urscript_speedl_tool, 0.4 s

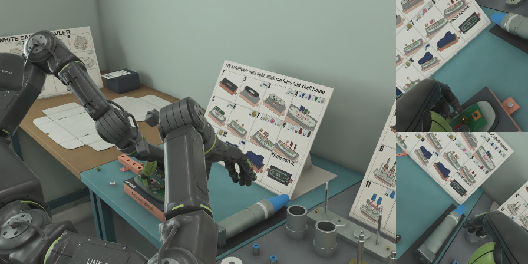R 16 488 825, 0 100 1, 69 -1 73, 96, tips 15 -12 123, 21 106 124, 4 106 125, -13 107 122, -28 104 102. L -124 588 1018, -1 100 1, -83 -1 -56, 9, tips 17 -30 106, 18 -64 108, 6 -44 74, -10 -40 66, -22 -39 60. Base. Camera 641, -2 40 92, 100 6 0

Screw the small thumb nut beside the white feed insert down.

speedl(in_tool([-0.002, -0.002, 0.000, 0.00, 0.00, 0.00]), a=5) # right
rq_move(0) # right
set_thumb([0.000, 0.000, 0.000]) # right
set_index([0.000, 0.000, 0.000]) # right
set_middle([0.000, 0.000, 0.000]) # right
set_ring([0.000, 0.000, 0.000]) # right
set_little([0.000, 0.000, 0.000]) # right
speedl(in_tool([0.002, 0.008, -0.001, 0.00, 0.01, -1.93]), a=5) # left
rq_move(231) # left
set_thumb([0.000, 0.000, 0.000]) # left
set_index([0.000, 0.000, 0.000]) # left
set_middle([0.000, 0.000, 0.000]) # left
set_ring([0.000, 0.000, 0.000]) # left
set_little([0.000, 0.000, 0.000]) # left
set_base([0.000, 0.000, 0.000])
